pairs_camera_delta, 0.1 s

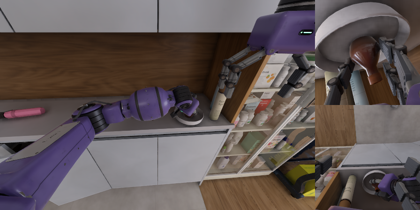R 251 -30 284, 0 83 56, -98 -10 15, 128. L 191 30 631, 39 25 89, -70 -54 46, 57. Camera 435, 0 -83 -56

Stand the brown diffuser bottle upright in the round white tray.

R: position x=+0 y=+0 z=+0 | L: position x=+0 y=+2 z=+2 rotation rx=+0.0 ry=-0.4 rz=-0.3 grip=+28
